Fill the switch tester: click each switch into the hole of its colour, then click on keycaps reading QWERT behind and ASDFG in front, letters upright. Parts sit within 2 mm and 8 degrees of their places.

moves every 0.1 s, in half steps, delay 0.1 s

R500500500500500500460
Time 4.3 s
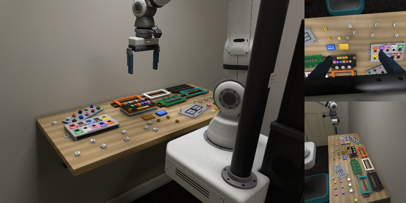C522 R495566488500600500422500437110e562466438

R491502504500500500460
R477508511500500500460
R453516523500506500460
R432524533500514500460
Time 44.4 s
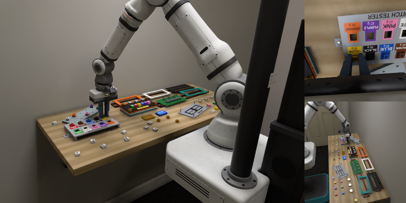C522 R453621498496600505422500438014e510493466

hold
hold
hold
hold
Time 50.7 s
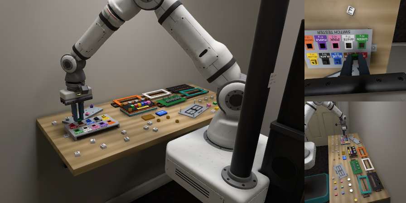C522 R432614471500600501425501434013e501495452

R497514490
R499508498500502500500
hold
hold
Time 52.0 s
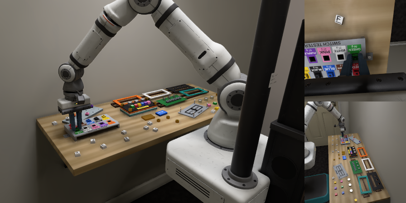C522 R432621466500600500421500439013e498499451

R500520500
R498522501
hold
R498520501
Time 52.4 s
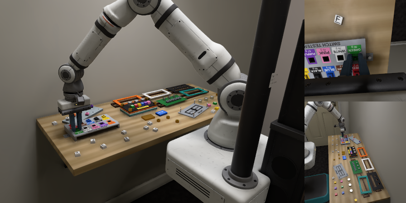C522 R432622466500600500421500439013e497499451

R501512502
R501504502
R501502502
hold
hold
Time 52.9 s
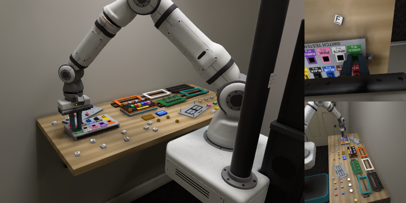C522 R432622466500600500421500439013e498499451

R501502502500500500515
hold
R500502500
hold
R498492501
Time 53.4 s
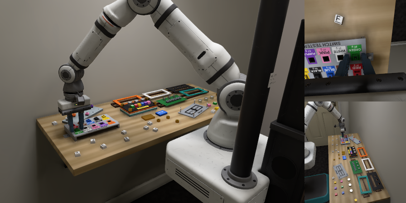C522 R432622467500600500421500439028e498499451

R499476503
R490464516500502500500
R476464538500510500500
R462476559500516500500
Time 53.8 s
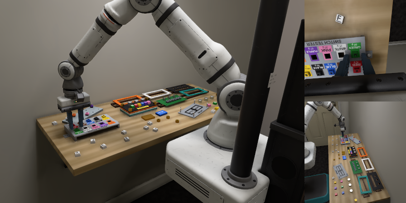C522 R430617468500600500420500440028e499498452

R456486566500522500500
R456494566500524500500
R455500568500524500500
R455506568501524502500
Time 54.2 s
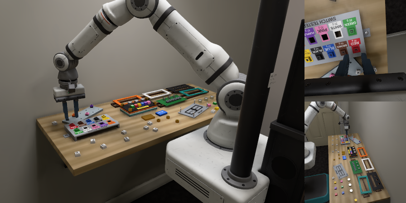C522 R423614480500600500413500451028e496502457

R456512566501524502500
R467516551501522502500
R481518529500520500500
R494514510500514500500
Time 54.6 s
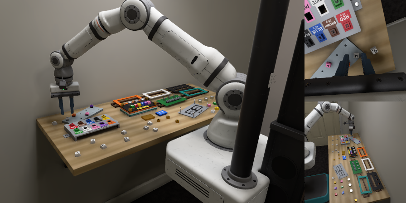C522 R415616493500600500406500466028e491512464

hold
hold
hold
hold
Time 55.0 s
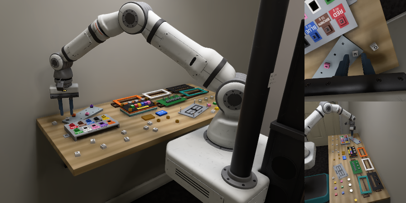C522 R414618494500600500404500472028e490514465

R500512500
R500524500
R500528500
R500520500
hold
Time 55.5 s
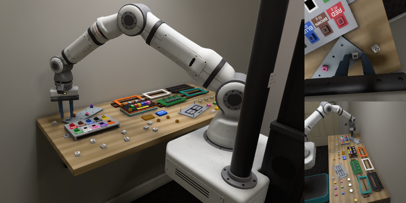C522 R414622494500600500404500472028e489516465

R500504500
hold
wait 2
R502500499500500500472
hold
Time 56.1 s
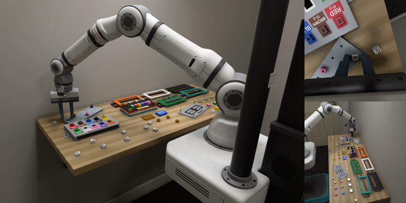C522 R414623494500600500404500472028e488517465

hold
hold
hold
hold
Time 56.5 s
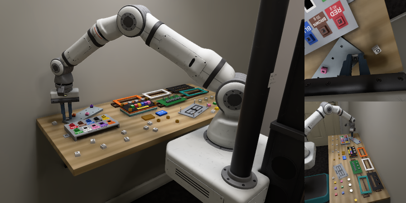C522 R414623494500600500404500472014e489517465

R500490500
R500474500
R511460490500496500500
R531452472500490500500
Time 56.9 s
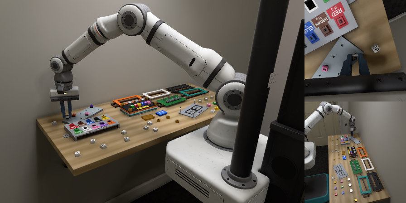C522 R414620494500600500404500472013e489516465

R552456455500482500500
R562470445500478500500
R567488441500476500500
R566498439500476500500
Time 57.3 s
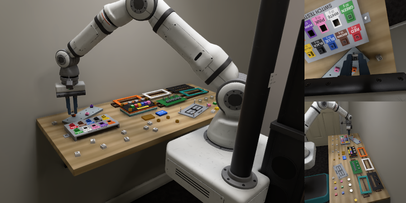C522 R424613485499600500408499460013e496503460

R565506442499476498500
R561516446499476498500
R545522460499478498500
R525520479500482500500
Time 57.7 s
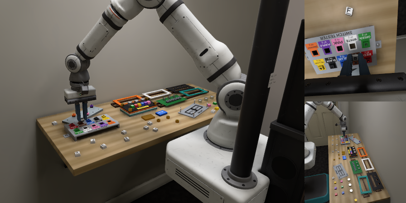C522 R437615474500600500416500445013e503494454

R510514493500488500500
R502508499500494500500
hold
hold
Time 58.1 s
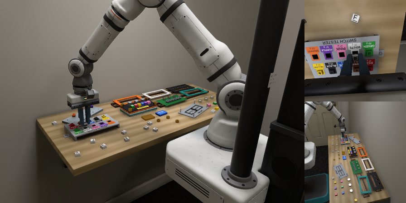C522 R439617472500600500421500439013e503494453

hold
R502508499
R502516499
R502520499
R500518500
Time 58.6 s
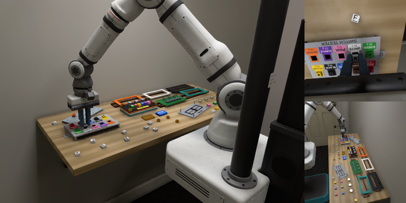C522 R439619472500600500421500439013e503494453

R500518500
R500522500
R498522501
R498524501
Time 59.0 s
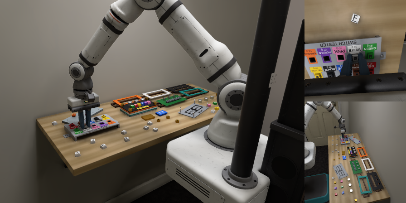C522 R439621472499600500421499439013e502495454

R498520501
R498522501
hold
R498520501
R498512501
R498504501
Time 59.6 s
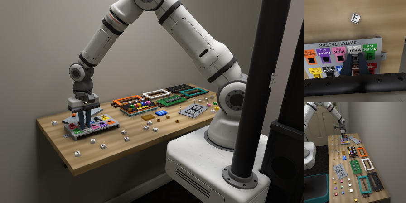C522 R439622472499600500421499439013e501496454

R498502501
hold
hold
R498502501502500499514
hold
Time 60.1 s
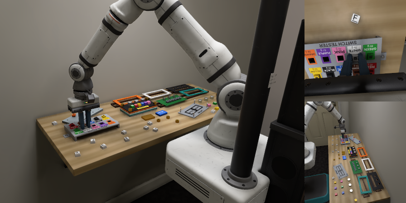C522 R439622472500600500421499439013e501496454

hold
hold
hold
hold
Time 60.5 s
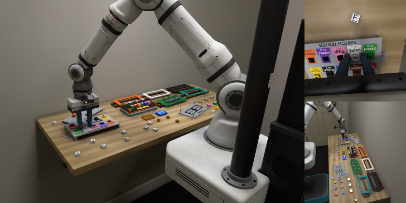C522 R439622472500600500421500439027e501496454

R501492502
R499476503
R496464520500506500500
R490464549500520500500
R486474576500534500500
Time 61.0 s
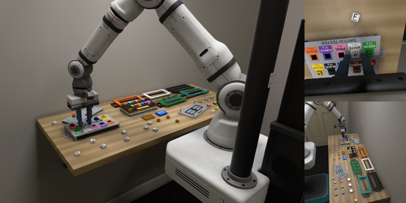C522 R439618473500600500420500440027e503494454

R483486588500542500500
R482494591500546500500
R482500591500548500500
R482506587500548500500
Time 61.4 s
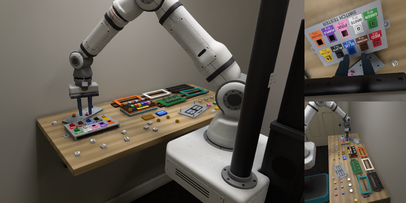C522 R435614489500600500407500464027e503497462

R484512581501548502500
R488516562501544502500
R494518534500536500500
R496514511500524500500
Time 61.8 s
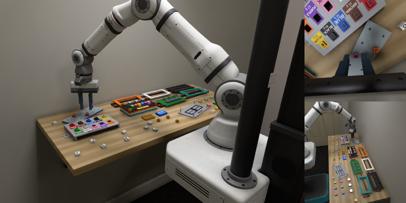C522 R432616506500600500400500496027e500504470

R499506503
hold
hold
hold
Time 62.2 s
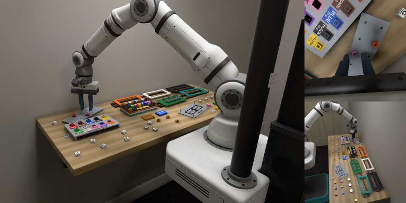C522 R432618507500600500400500507027e499506472

R502514499
R502526499
R502528499
R500518500
R500508500
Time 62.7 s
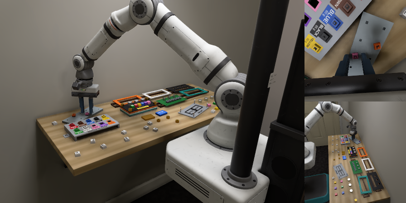C522 R432622507500600500400500507027e498508472

R500504500
hold
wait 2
R500500500500500500472
hold
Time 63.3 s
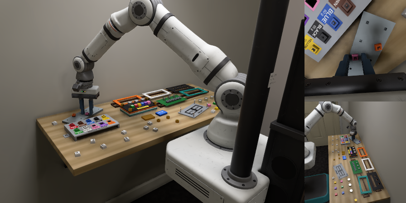C522 R432623507500600500400500507027e498508472

hold
hold
hold
hold
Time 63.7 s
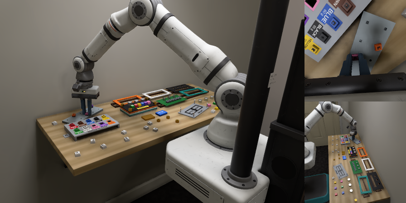C522 R432623507500600500400500507014e498508472

R500490500
R502474499
R506460486500494500500
R517452463500480500500
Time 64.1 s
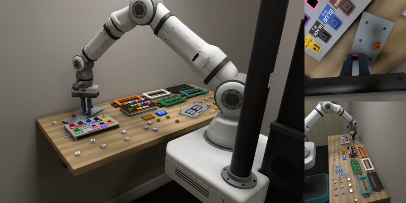C522 R432621507500600500400500507013e498507472

R529458440502468499500
R535470425500458500500
R538488422500454500500
R537498420499452498500
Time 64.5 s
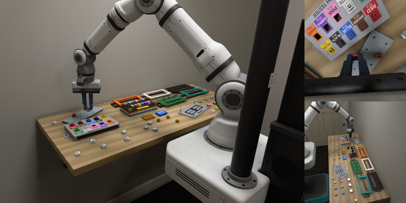C522 R437613497500600501401500487013e504498465

R536506423499452498500
R533516426500452500500
R527522445500456500500
R515520471500464500500
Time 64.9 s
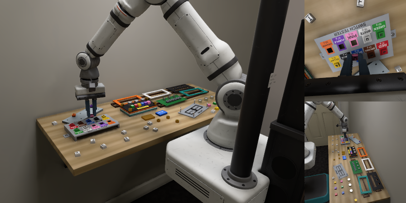C522 R444614481500600500411500455013e507491457

R505514491499476498500
hold
hold
hold
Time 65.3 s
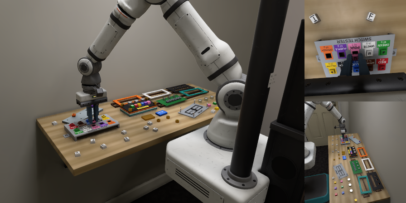C522 R446617477500600500421500439013e507491456

R500508500
R500516500500498500500
R500520500
R500518500
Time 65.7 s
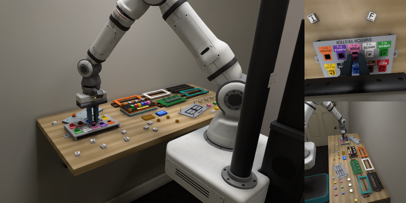C522 R446619477500600500421500438013e506492456

R500518500
R500522500
R498522501
R498524501
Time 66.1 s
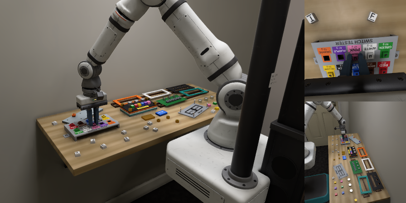C522 R446621477500600500421500438013e505493457

R498520501
R498520501
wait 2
R498512501
R500504500
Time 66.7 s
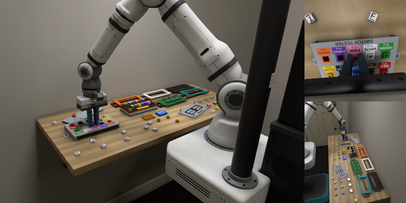C522 R446622477500600500421500438013e504494457

R500502500
hold
hold
R498502501501500502515
hold
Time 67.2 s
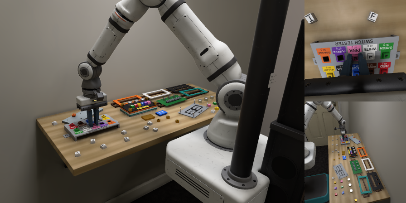C522 R446622477500600500421500438013e505493457

hold
R500502500
hold
hold
R501492502
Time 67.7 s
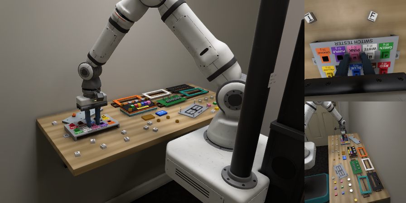C522 R446622477500600500421500438028e505493457

R501476502
R494464521500504500500
R484464554504510503500
R476474587506516504500
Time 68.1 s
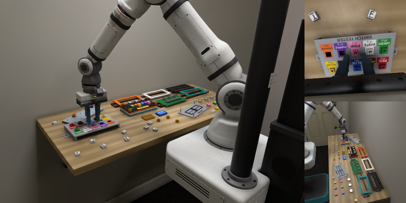C522 R445617480499600501420500440028e507492457

R473486604507518505500
R471494610509520505500
R470498612510522506500
R468502613510522506500
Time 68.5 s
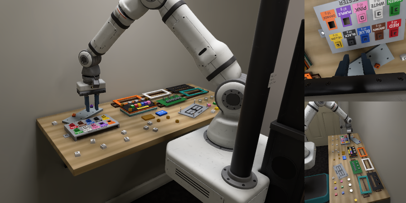C522 R439614501497600506413500451028e506495464

R470502612511522504500
R471506605511522504500
R476510589511522504500
R484514563511518504500
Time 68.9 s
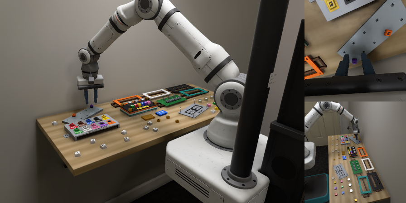C522 R433615523495599513406500465028e503503474

R490516534509516505500
R494512512506510504500
hold
R502502499502502499500
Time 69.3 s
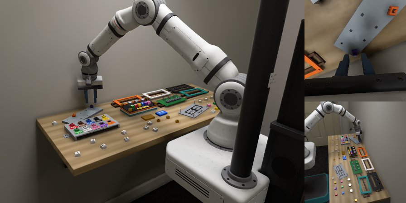C522 R432618529495598519403500474028e501508477

hold
R500500500500500500500
hold
hold
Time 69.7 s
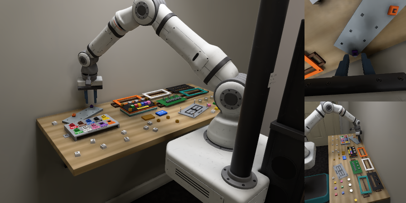C522 R432618529495598519403500474028e500508477

R500512500
R500526500
R500528500
R500520500
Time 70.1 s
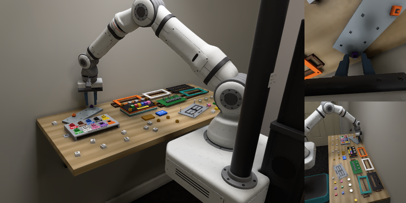C522 R432621529495598519403500474028e500510478

hold
hold
R500500500
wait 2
R500500500500500500472
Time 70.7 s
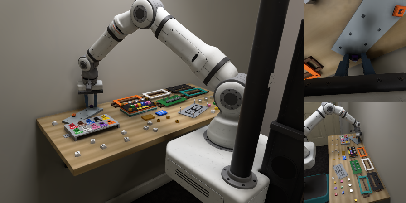C522 R432623529495598519403500474028e499511478

hold
hold
hold
hold
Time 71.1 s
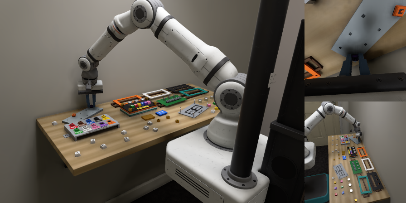C522 R432623529495598519403500474014e499511478

hold
R502490499
R502474499
R507458483500498500500
R518450456500492500500
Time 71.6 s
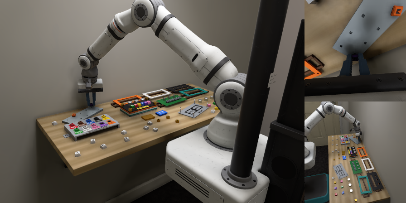C522 R432620529495598519403500474014e500510478

R533456426502486499500
R543472406502482499500
R548490397500480500500
R549498394498478501500
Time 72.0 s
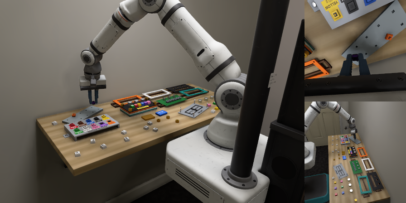C522 R439613514493598519406500465014e506498470

R549500394497478499500
R549502394499478498500
R543508401499478498500
R538514417500478500500
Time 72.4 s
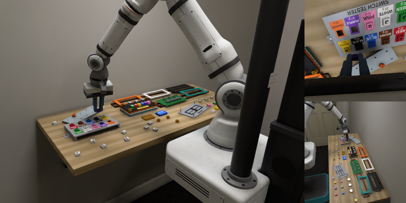C522 R449613493490598518413500451014e512488459

R526520443498480501500
R514520469498484501500
R506516488500490500500
hold
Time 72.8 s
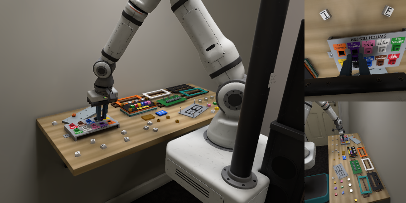C522 R453617482487598516420500440014e514485454

R500502500
hold
hold
R501504502
R499508503
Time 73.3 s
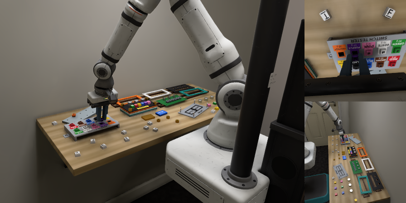C522 R453617482488598516421500439014e514485454

R499510503
R500510500
R500512500
R500514500
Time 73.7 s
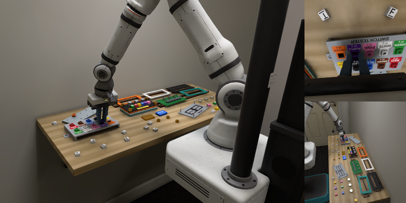C522 R453619483488598516421500439014e512486454

R500516500
R500520500
R498520501
R498518501
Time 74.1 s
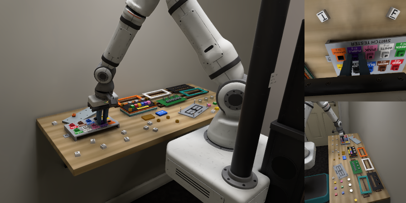C522 R453621482487598516421500439014e511487455

R498518501
R498520501
R498522501
R498520501
R498512501
R498504501
R498502501
